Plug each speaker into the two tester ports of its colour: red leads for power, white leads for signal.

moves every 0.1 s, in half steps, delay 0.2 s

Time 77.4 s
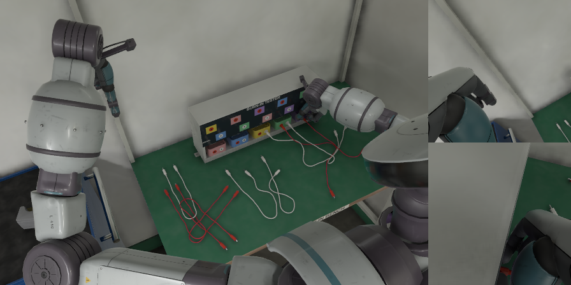C547 R575784547453587515585541532008t524538633i526578635m509554592e653718443 L414644435500600499544499410083t522514652i522374654m508445593e408664329

R509480491
R508474483
R502470472500498498500
R487470460501498496500
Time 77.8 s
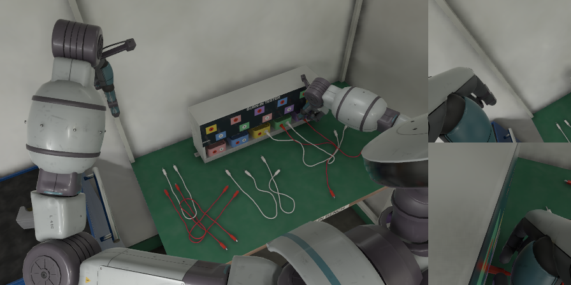C547 R576782546453587515585541533008t524538633i526578635m509554592e655718443 L414644435500600499544499410083t522514652i522374654m508445593e408664329

R469472449501496494500
R446478440503496492500e490502503
R424486435503496490500e471508506
R409492431504494488500e451516507
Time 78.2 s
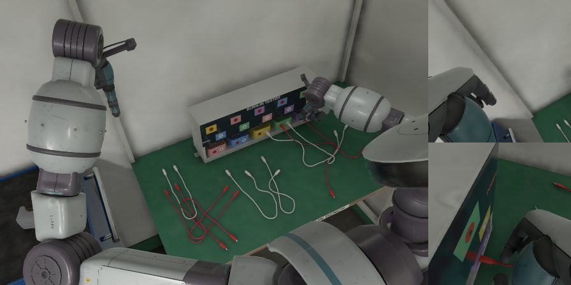C547 R574775538455588515586538534008t524538633i526578635m509555592e659718442 L415644435500600499544499410083t522514652i522374654m508445593e408664329

R403500428502494488500e438522507
R399500429504496488500e430520506
R399502429504496488500e424520506
R399502429504494488500e421520503
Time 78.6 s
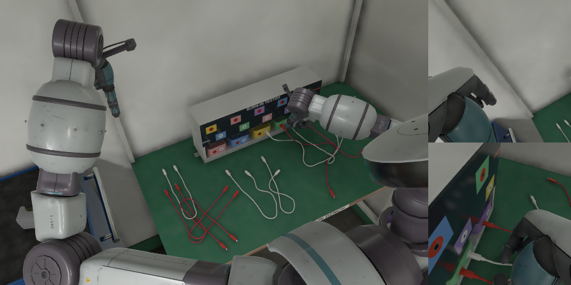C547 R557773523461591517587530538008t524538633i526578635m509555592e650721443 L414644435500600499544499410083t522514652i522374654m508445593e408664329

R401506428504494488500e417520500
R399504427503494490500e413518500
R399502429503496490500e409514497
R401504430504496488500e406514493
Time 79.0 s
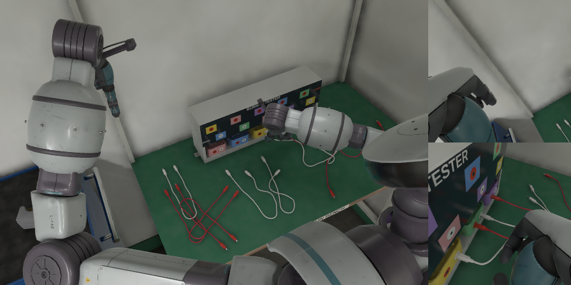C547 R536774508468593518588522542008t524538633i526578635m509555592e634725443 L414644435500600499544499410083t522514652i522374654m508445593e408664329

R401504430506494489500e402512490
R405508432506494489500e405510487
R410514435505496491500e408508481
R419524442503496492500e416508478
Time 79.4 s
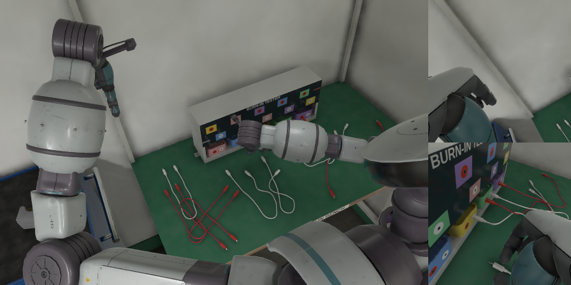C547 R515775494475595520588514546008t524538633i526578635m509555592e614728442 L414644435500600499544499410083t522514652i522374654m508445593e408664329

R432536450503496492500e429510476
R449544461503496494500e445512476
R463542475503498496500
R478534485502498498500
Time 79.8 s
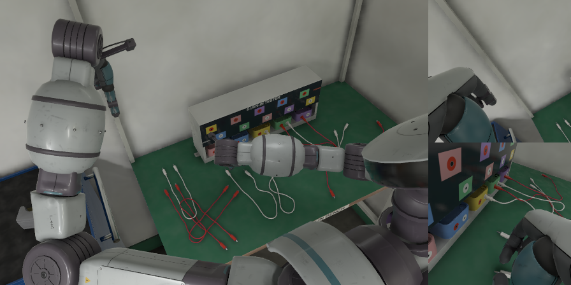C547 R498780481480595523587506549008t524538633i526578635m509555592e596730438 L414644435500600499544499410083t522514652i522374654m508445593e408664329

R488528488
R495516495
R498504500500500500500
hold
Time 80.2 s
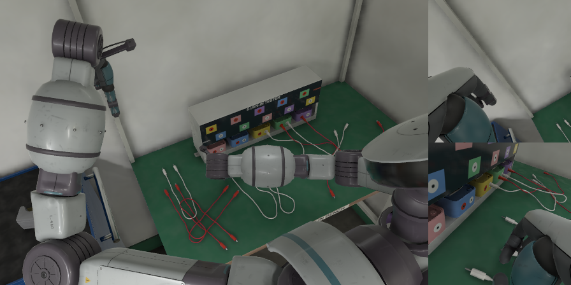C547 R493787477482595524586503550008t524538633i526578635m509555592e590732434 L414644435500600499544499410083t522514652i522374654m508445593e408664329

R500500500
hold
R495504505
R490508513500502500500
R485514520
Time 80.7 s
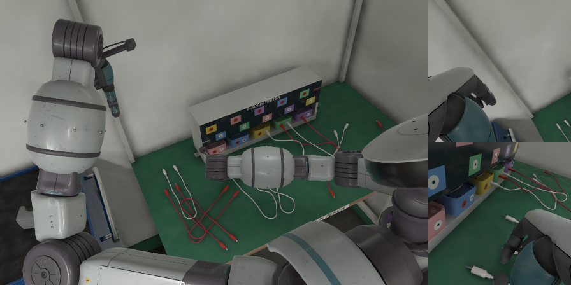C547 R492788477482595524586503550008t524538633i526578635m509555592e590732434 L414644435500600499544499410083t522514652i522374654m508445593e408664329

R482522526498504500500
R484526524
R488524514
R497520506e494500499
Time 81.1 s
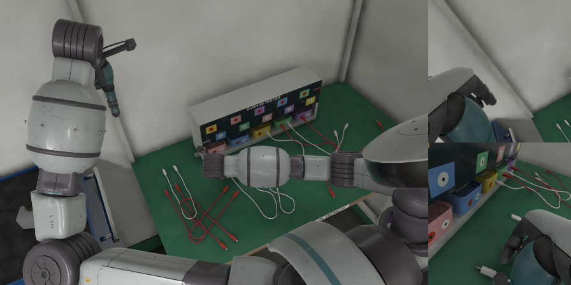C547 R490791481483596524587503549008t524538633i526578635m509555592e586731433 L414644435500600499544499410083t522514652i522374654m508445593e408664329

R500514500
R500508500
Ri500500501
hold
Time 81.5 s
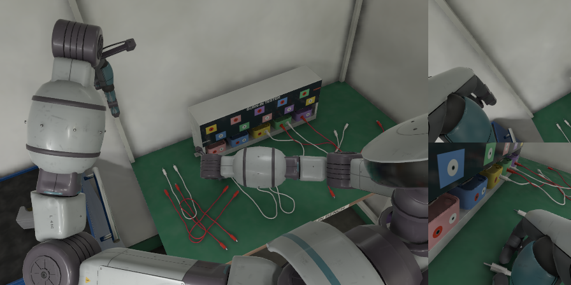C547 R488795483483596524588503548008t524538633i526578635m509555592e583731432 L414644435500600499544499410083t522514652i522374654m508445593e408664329

Rt500502500i500498500m500500499
Rt500503499i500497499m500499496
Rt501508497i501493497
R500504498t501513495i502488495m500500496
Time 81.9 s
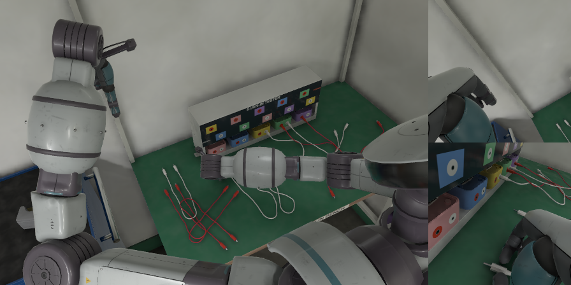C547 R488795483483596524588503548007t524539633i526577634m509555592e583731432 L414644435500600499544499410083t522514652i522374654m508445593e408664329

R500500500t501514494i502488495m500500496
R500498500t501512495i502489496m500500496
Rt501510496i502490496m500500496
Rt500507498i501493498m500500496
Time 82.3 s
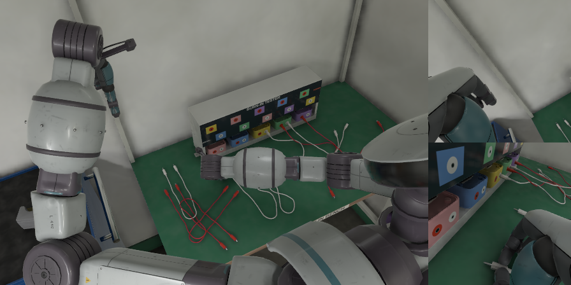C547 R488795483483596524587503548000t525546631i527571632m509554587e583731432 L414644435500600499544499410083t522514652i522374654m508445593e408664329

Rt500503499i500497499m500500496
Rm500500496
Ri501496498m500501497
Rt501507498i501493498
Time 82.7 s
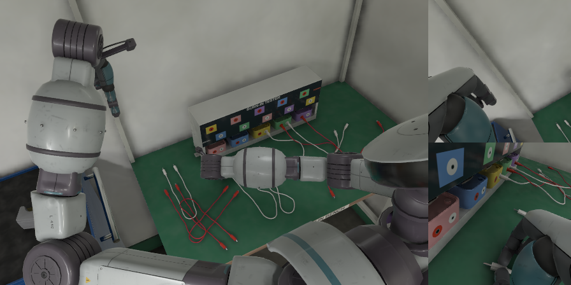C547 R488795483483596524587504548000t525546632i527571634m509554582e583731432 L414644435500600499544499410083t522514652i522374654m508445593e408664329

Rt501509497i501492497m500502499
R500500500t501510496i502490496
Rt501512494i502489494
Rt502513493i503487493
Rt502515492i503486492
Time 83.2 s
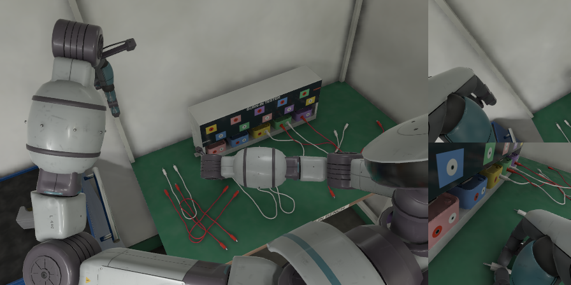C547 R488795483483596524587504548000t525546632i527571634m509556578e583731432 L414644435500600499544499410083t522514652i522374654m508445593e408664329

hold
Rt502514493i500487492
Rt502515492i498487492
hold
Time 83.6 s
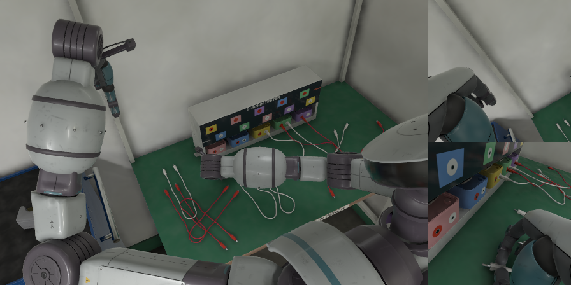C547 R488795483483596524587504548000t525546632i532570634m509556578e583731432 L414644435500600499544499410083t522514652i522374654m508445593e408664329

Rt502510495i501490494
hold
R500498500
R500494500
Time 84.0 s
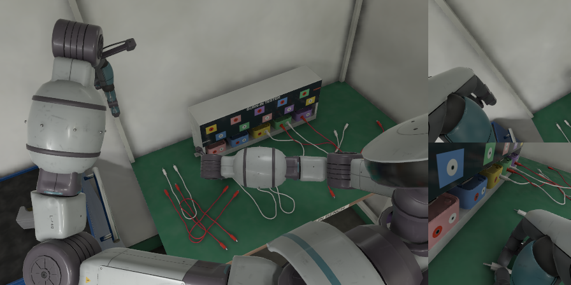C547 R488795483483596524587504548000t524546632i527570635m509556578e583731432 L414644435500600499544499410083t522514652i522374654m508445593e408664329

R504484503t502507497i501493496m500500499
R509474507500500502500t501505498i500494497
R522466513499502504500m500499500
R538462519497502504500m500500501e543490524
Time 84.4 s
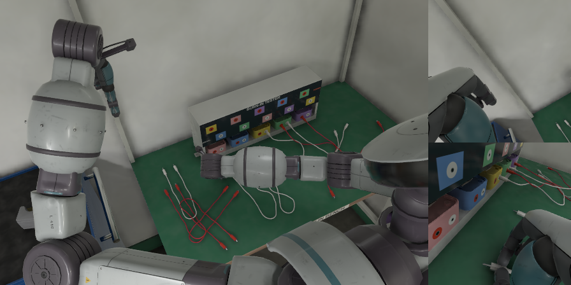C547 R488793483483596524587504548000t525546632i528570635m509556578e584731432 L414644435500600499544499410083t522514652i522374654m508445593e408664329

R554460530497502506500e563490529
R571462542495502507500t501507497i501494496e579492529
R586474548495502509500e593496525
R595482554495502509500t501506497e600494522
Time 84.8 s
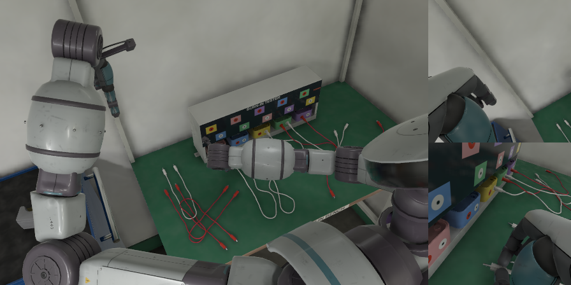C547 R495785487480595523588507547000t525546633i527570635m509556578e593729437 L414644435500600499544499410083t522514652i522374654m508445593e408664329

R601488555495502509500e602494518
R603492557495502509500i501494497e603492514
R603494557495502507500e600490508
R601492557495500509500e598486506
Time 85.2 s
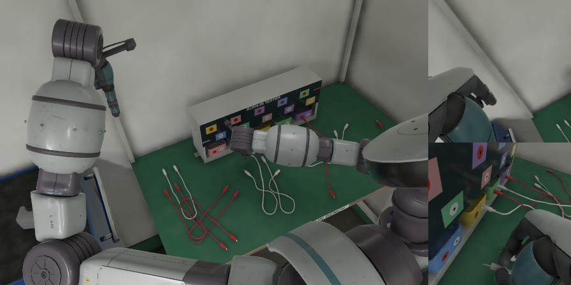C547 R514781498474595520588515546000t524546632i527571634m509556578e613728442 L414644435500600499544499410083t522514652i522374654m508445593e408664329

R601494557495502509500e597484501
R605498557495502509500e593484499
R603494557495502509500e589480496
R603494557495502509500e586478494
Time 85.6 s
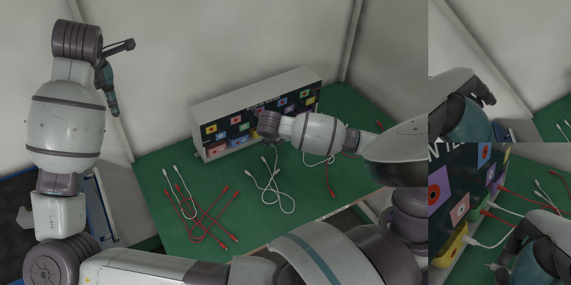C547 R533780508469593517587521544000t524546632i527571635m509556578e634726443 L414644435500600499544499410083t522514652i522374654m508445593e408664329

R603498557495502509500e580476491
R603498557497502510500e576476490
R601498555497502510500t502506497i501493496e572476490
R598504552497502510500t502506498i501494497e564478489
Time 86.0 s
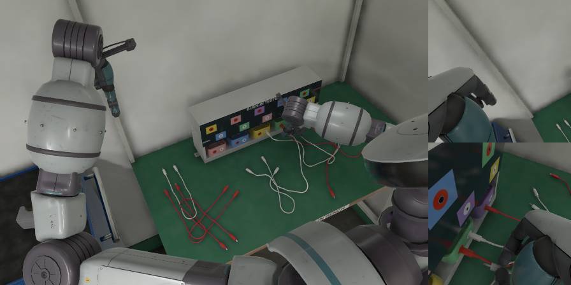C547 R557779521462591513586530542000t524546632i527571635m509556578e652721442 L414644435500600499544499410083t522514652i522374654m508445593e408664329

R590510551497502510500e552482489
R576514545497502508500i501493496e540486489
R560522533497502506500e528492490
R543520522i501494496
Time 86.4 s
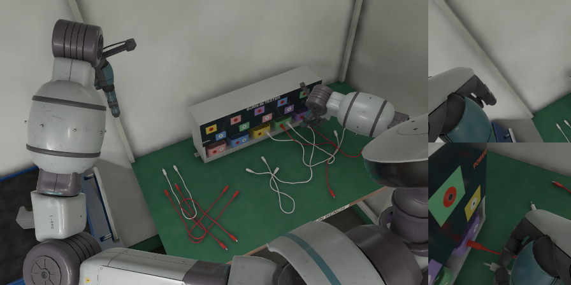C547 R577779532456589511584537540000t525546633i527571635m509556578e665716440 L414643435500600499544499410083t522514652i522374654m508445593e408664329

R526514516500500502500
R515514506
hold
R502502500
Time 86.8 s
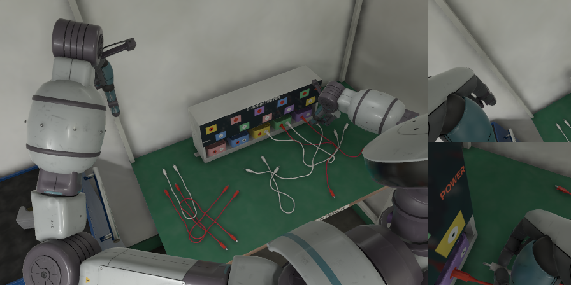C547 R587783538453588510583540538000t525546633i527571634m509556578e669715438 L414644435500600499544499410083t522514652i522374654m508445593e408664329

hold
hold
R493500509502502502500
R487500520502504502500
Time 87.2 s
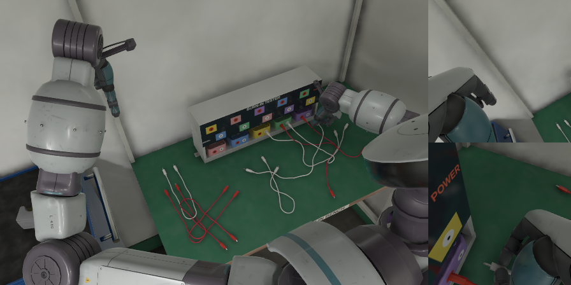C547 R588784538453588510583540538000t525546633i527571634m509556578e669715438 L414644435500600499544499410083t522514652i522374654m508445593e408664329

R482500530502506500500
R481500534502506500500
R486500530
R489500521502502500500
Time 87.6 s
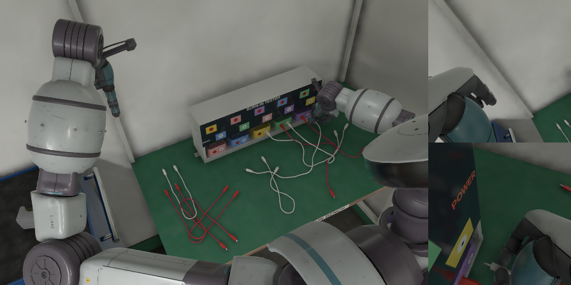C547 R585784543452587512584541536000t525546633i527571634m509556578e665716439 L414644435500600499544499410083t522514652i522374654m508445593e408664329

R494500513
R497498510
R497500506
R497500504
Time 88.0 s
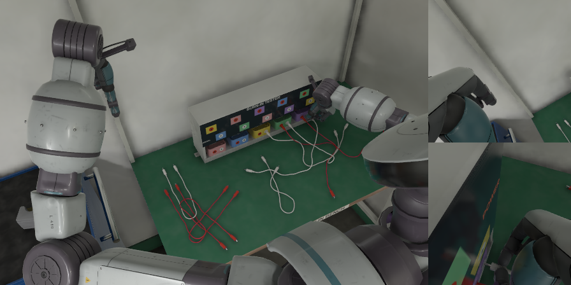C547 R583784547452587514584541536000t525546633i527571634m509556578e660717441 L414644435500600499544499410083t522514652i522374654m508445593e408664329

R497502504t502507497i502492496
Rt502509496i502491495
Rt502511495i502489494
Rt502512494i502487492
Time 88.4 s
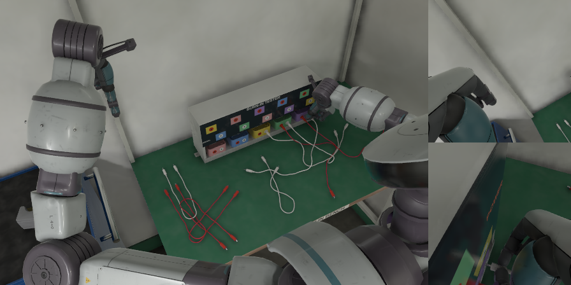C547 R583784547452587514584541536000t525546633i528571634m509556578e660717442 L414644435500600499544499410083t522514652i522374654m508445593e408664329

Rt503514493i503485491
hold
R498500502t503515493i503484491
R497500504
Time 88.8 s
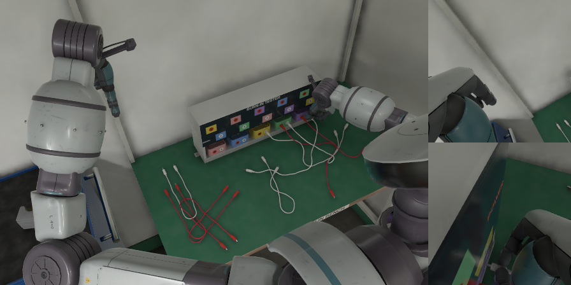C547 R583784548452587514584541536000t525546632i527571634m509556578e659717442 L414644435500600499544499410083t522514652i522374654m508445593e408664329

hold
R495496507
R495496509i499483489
R492496511
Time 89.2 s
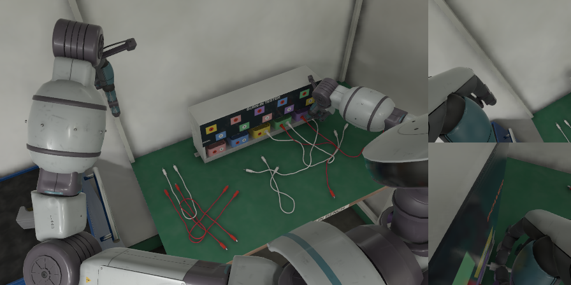C547 R583785548452587514584541535000t525547633i532571635m509556578e659717442 L415644435500600499544499410083t522514652i522374654m508445593e408664329

R492496511
R492498511
R492498513
R492498515
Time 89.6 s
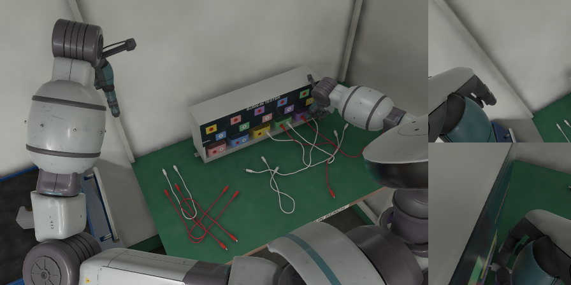C547 R583784549452587514584541535000t523547633i529570635m509556578e658717442 L414643435500600499544499410083t522514652i522374654m508445593e408664329

R492498517t506514493i501484490
hold
Rt505515492i501485491
hold
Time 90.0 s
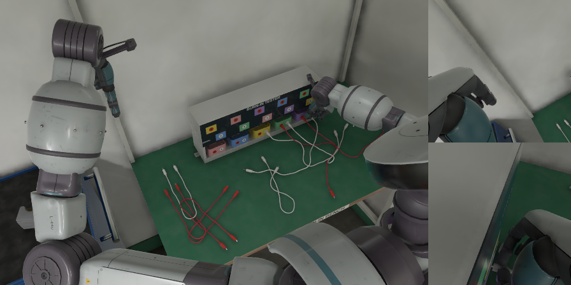C547 R582784550452587514584541535000t522547632i530570635m509556578e657717443 L415643435500600499544499410083t522514652i522374654m508445593e408664329

hold
hold
Rt504511494i502488493
R497500508t502504498i501496498
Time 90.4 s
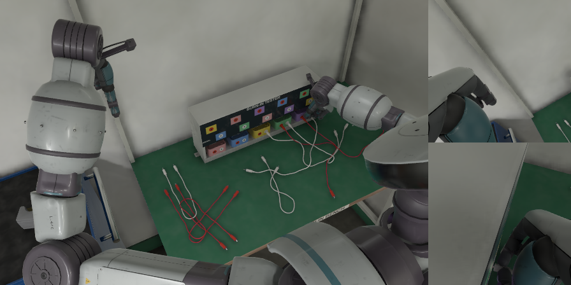C547 R582784550452587514584541535000t521548632i527570635m509556578e656717443 L414643435500600499544499410083t522514652i522374654m508445593e408664329

R497500506t500499500i500501500
R497500504
R498502500t500499500i500501500
R500502498i500501500
Rt501497500i500503500
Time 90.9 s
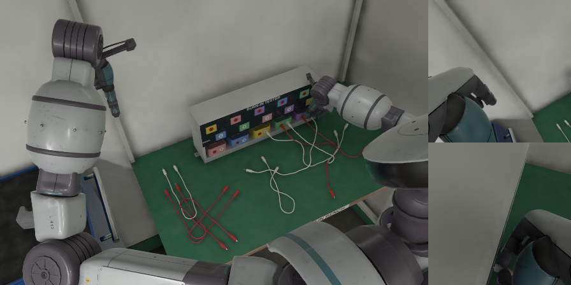C547 R582784550452587514584541535000t520546632i527572635m509556578e657717443 L414644435500600499544499410083t522514652i522374654m508445593e408664329

R500500498498498500500t500496500i499505500
R503500492492496497500t500496500i499503500
R508498489487492494500t501498500m500499503e498484512
R510498485483490492500t502499501m500498508
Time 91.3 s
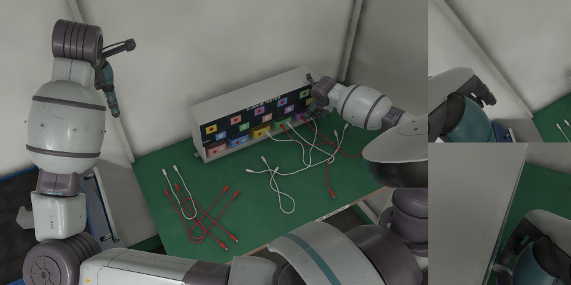C547 R582784550452587513584541536002t521543632i527575635m509556578e657717443 L414644435500600499544499410083t522514652i522374654m508445593e408664329

R510498485481490491500t503499501m500498509
R510498485481490491500m500499509
R508498489485490494500m500500506
R505500493490494497500m500501504
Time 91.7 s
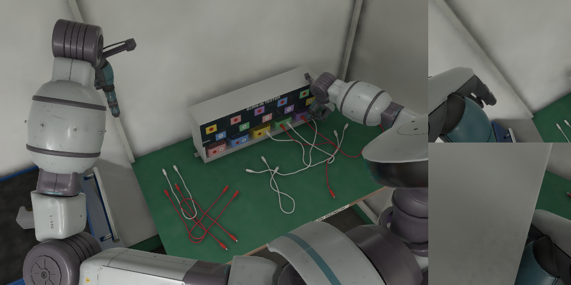C547 R584784546457590499584541536004t523541633i526576635m509554587e656714445 L414644435500600499544499410083t522514652i522374654m508445593e408664329

hold
R500498500
Rm500500501
hold
hold
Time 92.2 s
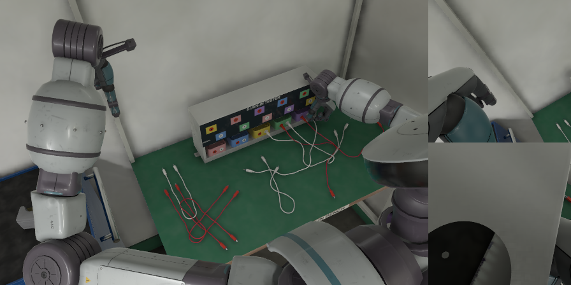C547 R585784544459591492583541537005t524540633i526576635m509555592e654713447 L414644435500600499544499410083t522514652i522374654m508445593e408664329

Rt501503500i501497500
Rt501505500i501495500
hold
Rt500503500i500495500
Rt499503500i500495500
Rt500503500i501495500
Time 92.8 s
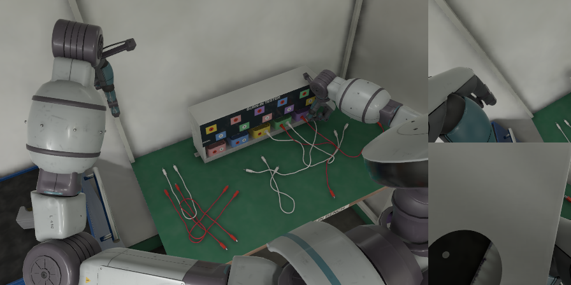C547 R585784544459591492583541537000t524545633i527572635m509554593e654713447 L414644435500600499544499410083t522514652i522374654m508445593e408664329

Rt500504500i500496500
Rt500499500i500499500
Rt500502498i500497498m500500499
Rt501504498i501496498m500500496
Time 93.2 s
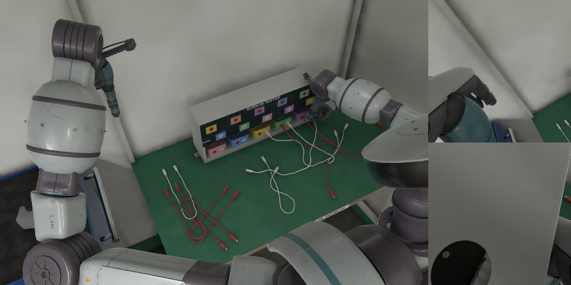C547 R585784544459591492583541537000t524547634i527567636m509554593e654713447 L414644435500600499544499410083t522514652i522374654m508445593e408664329

hold
R500498500i501496498m500500496
Rt501505498m500500496
Ri501495497m500500496
Rt501506497m500500496
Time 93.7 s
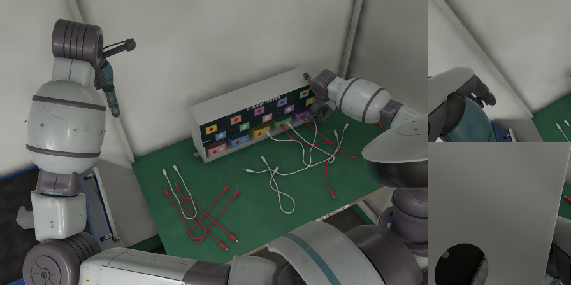C547 R585784544459591492583541537000t524547633i528566635m509554589e654713447 L414644435500600499544499410083t522514652i522374654m508445593e408664329

hold
Ri501494497m500500496
R500498502t501507496i501493496m500501497
Rt501508496m500500499
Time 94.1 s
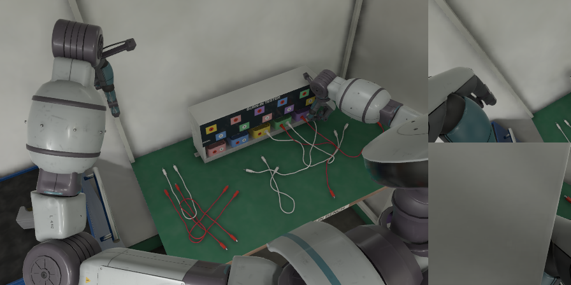C547 R585784544459591492583541537000t524548633i528566635m509555584e654713447 L414644435500600499544499410083t522514652i522374654m508445593e408664329

Rt501509496i501492496m500500502
R497500504t502509495
Rt502510495i502491495
hold
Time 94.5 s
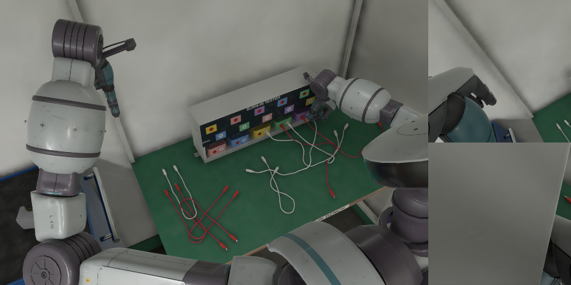C547 R585784544459591492583541537000t524548633i528566635m509555582e654712447 L414644435500600499544499410083t522514652i522374654m508445593e408664329

R497500506t502511494i502490494
hold
R497500508t502512493i502489493m500500499
R497500510
